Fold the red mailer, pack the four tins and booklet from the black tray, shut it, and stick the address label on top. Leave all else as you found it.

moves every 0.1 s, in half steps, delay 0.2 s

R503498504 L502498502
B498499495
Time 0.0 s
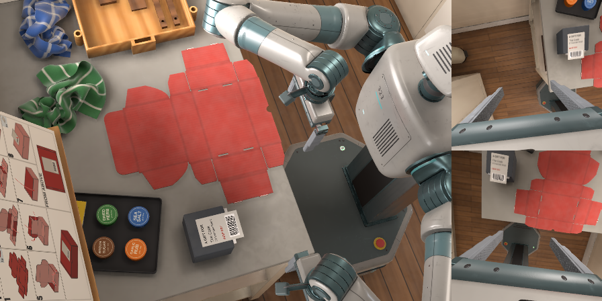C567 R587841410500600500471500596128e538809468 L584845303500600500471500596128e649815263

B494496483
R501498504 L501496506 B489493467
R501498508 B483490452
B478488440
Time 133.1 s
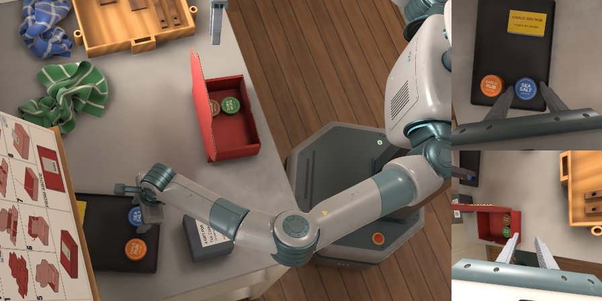C567 R537876493503588453494547588045e604824574 L488905365480598496480500598056e578822332

hold
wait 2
L502472502
L504444501
L519406505
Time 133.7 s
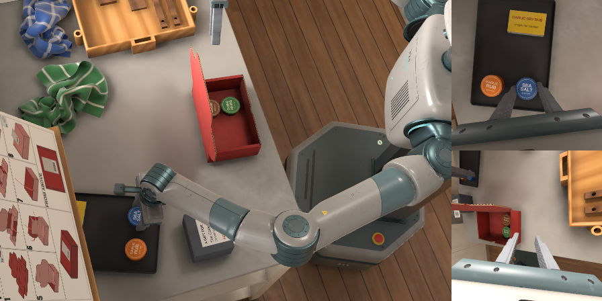C567 R537876493503588453494547588045e604824574 L488905365480598496480500598056e578822332

L540386507e523438482
L577388513
L613404517
L643434518
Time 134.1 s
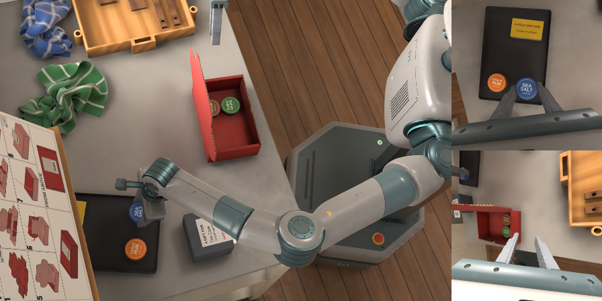C567 R537877493503588453494547588045e604825574 L493889366479598496480500598056e582813328

L661456517
L669472517e574478424
L672478521e570482433
L666484534499498496500e556484450
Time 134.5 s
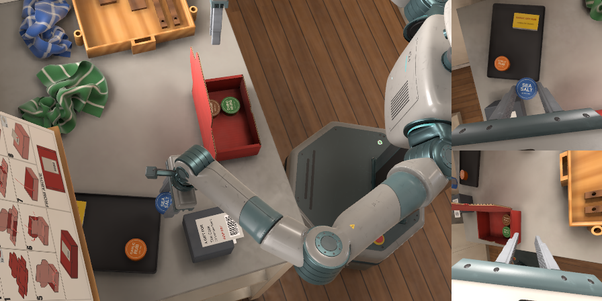C567 R537876493503588453494547588045e604825574 L513881368478598496480500598056e594807315

L657488552e536484471
L644496579e508482499
L627500602e482474525
L604508620502500498500e455470557
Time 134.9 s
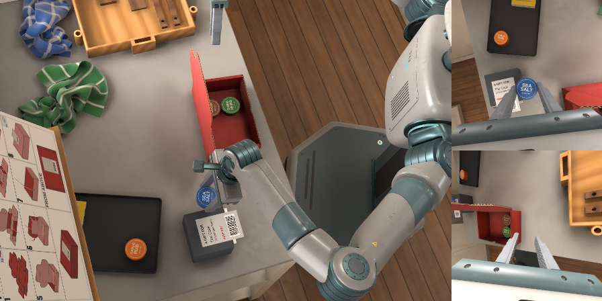C567 R537876493503588453494547588045e604825574 L539878374479598495479500598056e602804308

L579510630e437468580
L552514637e422472603
L530518639e417476618
L514520640e417482628
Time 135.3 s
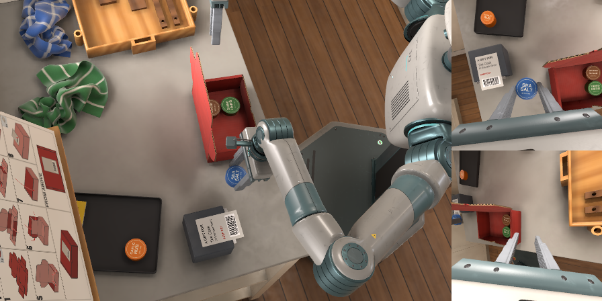C567 R537876493503588453494547588045e604825574 L554879393479598495479500598056e594798319

L506520641e422488633
L502518640e428494636
L501518632e439498630
L500512595e458506595
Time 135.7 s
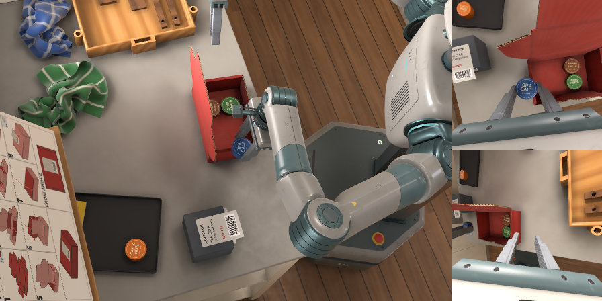C567 R537877493503588453494547588045e604825574 L557883418480598495479501598056e581795340

L501506555e477506555
hold
hold
hold
